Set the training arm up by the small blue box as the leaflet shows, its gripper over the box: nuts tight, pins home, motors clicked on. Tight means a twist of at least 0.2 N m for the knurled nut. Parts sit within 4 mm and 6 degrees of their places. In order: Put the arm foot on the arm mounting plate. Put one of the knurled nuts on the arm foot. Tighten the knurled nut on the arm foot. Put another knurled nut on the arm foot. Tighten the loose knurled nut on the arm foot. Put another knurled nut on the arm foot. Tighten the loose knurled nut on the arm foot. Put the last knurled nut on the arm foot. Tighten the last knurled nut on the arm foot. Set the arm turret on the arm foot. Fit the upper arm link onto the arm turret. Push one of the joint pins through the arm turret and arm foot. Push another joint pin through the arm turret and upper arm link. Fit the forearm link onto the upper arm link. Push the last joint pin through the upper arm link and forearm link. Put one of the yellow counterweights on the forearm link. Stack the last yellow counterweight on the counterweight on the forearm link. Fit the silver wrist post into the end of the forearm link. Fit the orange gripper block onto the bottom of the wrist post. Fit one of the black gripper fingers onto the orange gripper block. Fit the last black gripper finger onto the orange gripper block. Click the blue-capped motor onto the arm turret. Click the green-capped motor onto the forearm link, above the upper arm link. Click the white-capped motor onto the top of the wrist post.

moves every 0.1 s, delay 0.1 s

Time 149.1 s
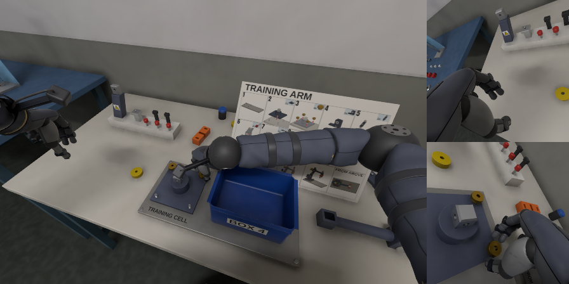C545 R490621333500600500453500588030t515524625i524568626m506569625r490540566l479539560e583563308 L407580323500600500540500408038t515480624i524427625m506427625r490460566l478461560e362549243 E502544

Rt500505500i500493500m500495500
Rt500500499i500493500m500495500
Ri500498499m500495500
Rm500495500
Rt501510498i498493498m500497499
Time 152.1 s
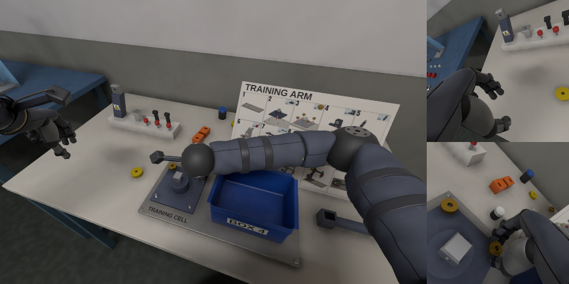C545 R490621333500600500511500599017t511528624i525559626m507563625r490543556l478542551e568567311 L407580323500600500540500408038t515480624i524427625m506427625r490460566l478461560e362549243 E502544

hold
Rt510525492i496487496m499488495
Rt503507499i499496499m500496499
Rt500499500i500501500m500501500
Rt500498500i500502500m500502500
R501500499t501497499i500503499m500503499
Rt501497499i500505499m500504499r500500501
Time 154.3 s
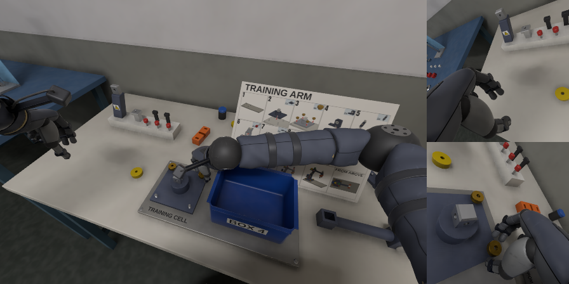C545 R490621333500600500453500588035t515522624i524572625m506572625r490540566l479539559e583563308 L407580323500600500540500408038t515480624i524427625m506427625r490460566l478461560e362549243 E502544

hold
Ri500496500m500496500
Rt500504500i500496500m500496500
Rt500499500i500496500m500496500
Ri500496500m500496500
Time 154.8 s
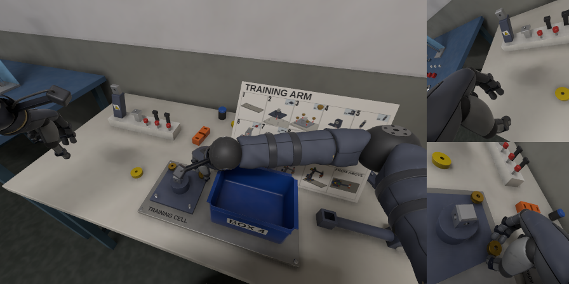C545 R490621333500600500453500588025t515526624i524566625m506566625r490540566l479539559e583563308 L407580324500600500540500408038t515480624i524427625m506427625r490460566l478461560e362549243 E502544

Ri500495500m500496500
Ri500495500m500496500
Ri499500500m500496500
Rt501508499i499497499m500498499
Rt502521494i498491496m500492496r500500498l500500498
Rt503530490i498486495m499488494r500500497
Rt502523492i498488496m499490495l501500497
Rt502522493i498488496m499489495r500500497
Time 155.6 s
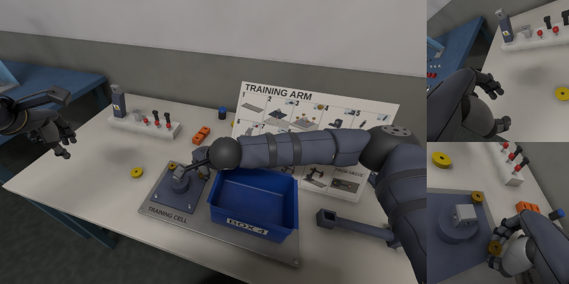C545 R490621333500600500453500588019t514528624i524562625m505562624r490540563l479539557e583564308 L407580323500600500540500408038t515480624i524427625m506427625r490460566l478461560e362549243 E502544

R500499500t503522493m500490496r500500497l501501498
Ri498487496l500500498
Rr500500497l500500498
R500499500500503500500
R500499500500507500500r500501497l500501498
R500500500500509500500
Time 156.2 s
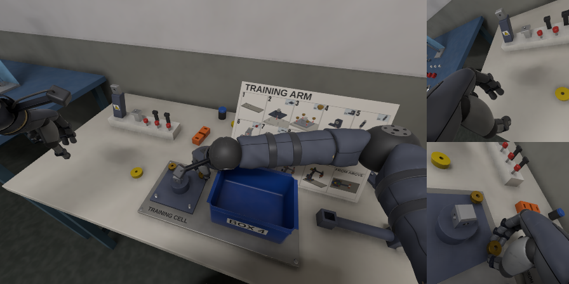C545 R490621333500600500458500591019t514528624i524562625m506562624r490540559l479540554e582564308 L407580323500600500540500408038t515480624i524427625m506427625r490460566l478461560e362549243 E502544

R500500499500510500500e491498503
R500499500500511499500t504522493r499501498l500501498
R500499500500511499500
R500500500500511500500
R501500500500511500500t506524492m500489495r500502499
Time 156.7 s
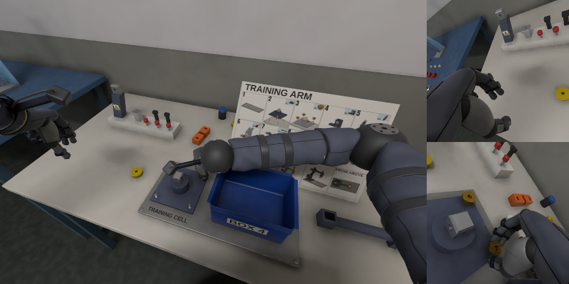C545 R490621333500600500474500597019t512528624i524561625m506562625r490541556l478541551e577564309 L407580323500600500540500408038t515480624i524427625m506427625r490460566l478461560e362549243 E502544

R501499500500511500500t507527490i497487495m500487494
R501500500500511500500t508530488i497485494m499485493
R501500500500511500500t509531488m499484493
R501499500500512500500t510531488i497485494
R501499500500512500500t511531488
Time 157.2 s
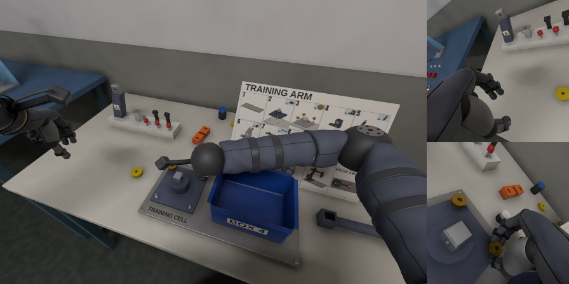C545 R490621333500600500495500600017t510529623i525560625m506562625r490543556l478541551e572566310 L407580324500600500540500408038t515480624i524427625m506427625r490460566l478461560e362549243 E502544

R501500500499511500500
R501500500499509499500t513531487m498483492
R501499500500508499500
Re495498501
Rt515531487i496485494
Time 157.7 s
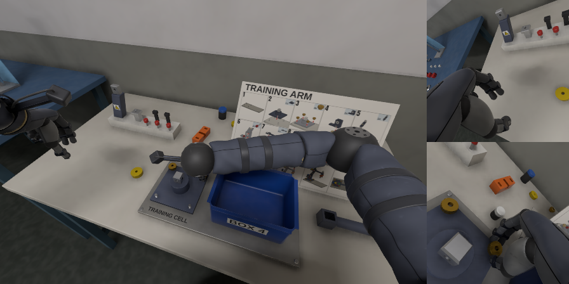C545 R490621333500600500511500599017t509529623i525560625m506563625r490543556l478541551e568567311 L407580323500600500540500408038t515480624i524427625m506427625r490460566l478461560e362549243 E502544

hold
hold
Rt511523493i497489496m500488495
Rt503507499i499497499m500496499
Rt499499500i500501500m500501500
Rt500498500i500502500m500502500
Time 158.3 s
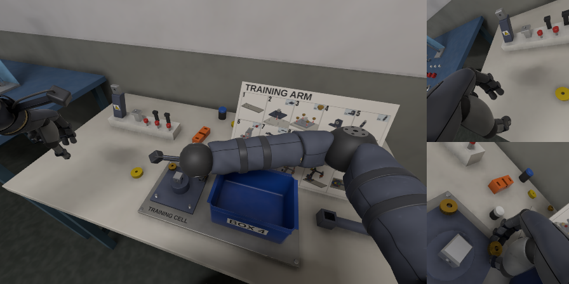C545 R490621334500600500512500599020t510527624i524561625m506563626r490543556l478541551e568567311 L407580323500600500540500408038t515480624i524427625m506427625r490460566l478461560e362549243 E502544

R501500499t500498500i500503500m500503500
Rt501497500i500505500m500504500
Rt503493500i500511500m500508500r500499502l501498503
Rt504494500m500507500r500498506l500498505
Rt504497500i499506500r500499505l500499504
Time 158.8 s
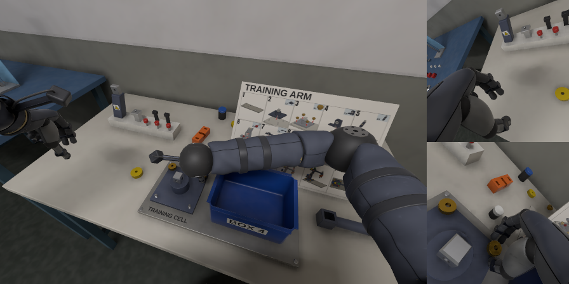C545 R490621333500600500512500599037t513520624i524573625m506572625r490541560l478539554e568567311 L407580323500600500540500408038t515480624i524427625m506427625r490460566l478461560e362549243 E502544

Rr500499503l500500502
R500498500r500498503l501500502
R500489500r500498504
R500479500r500499503
R500476500r500500502l500500502
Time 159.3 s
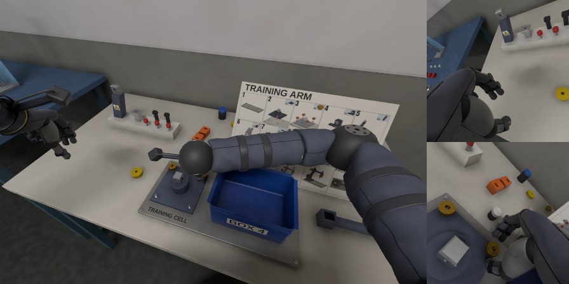C545 R490616333500600500512500599038t514520624i523574625m506573625r490539564l479539557e568565311 L407580323500600500540500408038t515480624i524427625m506427625r490460566l478461560e362549243 E502544

R500479500r500501501
R500488500r500501501l500500502e500491501
Rr500501501
hold
hold
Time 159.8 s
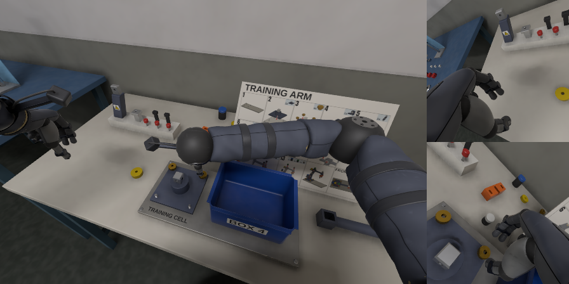C545 R490610333500600500512500599038t514520624i523574625m506573625r490540566l479539559e568561311 L407580323500600500540500408038t515480624i524427625m506427625r490460566l478461560e362549243 E502544

R500493499
R500484499
R500478500
R500476500
R501480500
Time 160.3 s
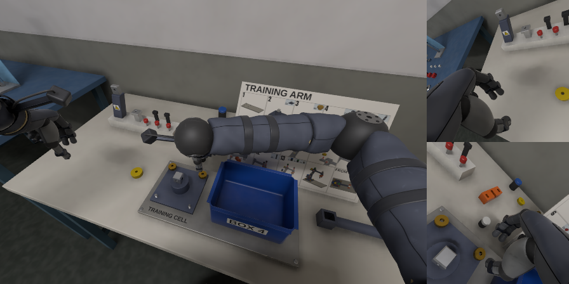C545 R490602333500600500512500599038t514520624i523574625m506573625r490540566l479539559e568557312 L407580323500600500540500408038t515480624i524427625m506427625r490460566l478461560e362549243 E502544

R500485500
hold
R500498500
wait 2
B500500502
B500500507
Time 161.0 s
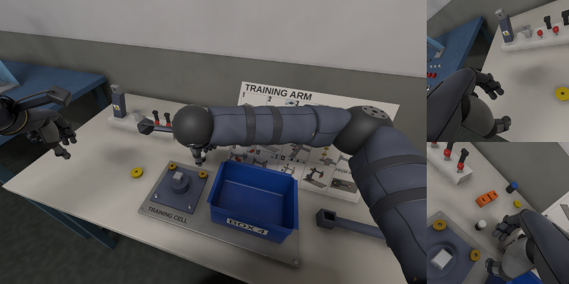C545 R490598333500600500512500599038t514520624i523574625m506573625r490540566l479539559e567555312 L407580323500600500540500408038t515480624i524427625m506427625r490460566l478461560e362549243 E502544

B500500514
B500500522
B500500530
L499500499 B500500537
R499499500 B500500544
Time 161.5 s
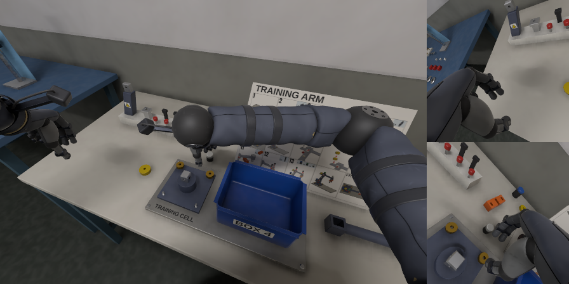C545 R490598333500600500512500599038t514520624i523574625m506573625r490540566l479539559e567556312 L407580323500600500540500408038t515480624i524427625m506427625r490460566l478461560e362549243 E502544

B500500550
B500500556
B500500561
B500500566
R499500499 B500500570
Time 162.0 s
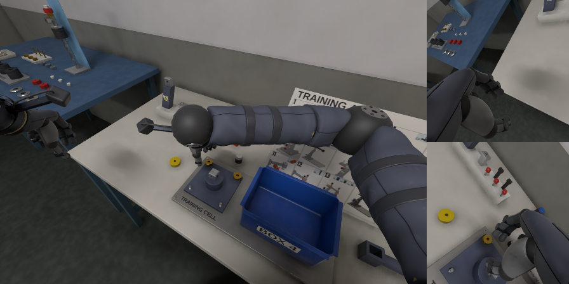C545 R490598333500600500512500599038t514520624i523574625m506573625r490540566l479539559e565555314 L407580323500600500540500408038t515480624i524427625m506427625r490460566l478461560e361549239 E502544

L499500499 B500500574
B500500577
B500500579
B500500581
B500500583
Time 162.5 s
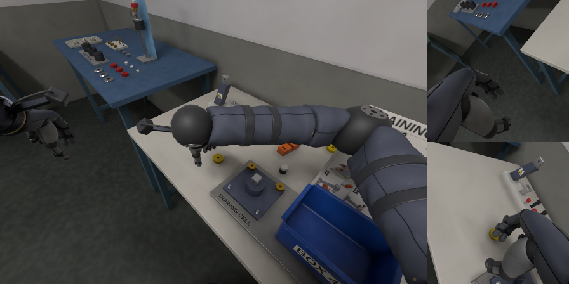C545 R489598333500600500512500599038t514520624i523574625m506573625r490540566l479539559e564555314 L407580323500600500540500408038t515480624i524427625m506427625r490460566l478461560e361549238 E502544

B500500583
B500500582
B500500581
B500500580
B500500578
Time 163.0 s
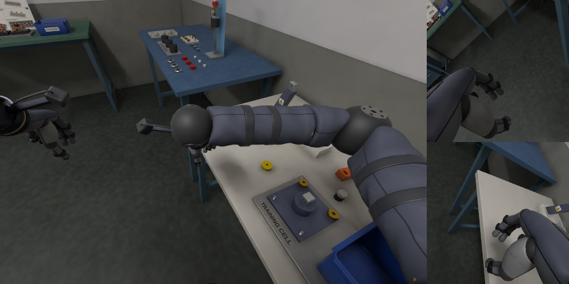C545 R489598333500600500512500599038t514520624i523574625m506573625r490540566l479539559e567555312 L407581323500600500540500408038t515480624i524427625m506427625r490460566l478461560e362549243 E502544

B500500574
B500500570
R501500500 L501499500 B500500566
B500500561
B500500555
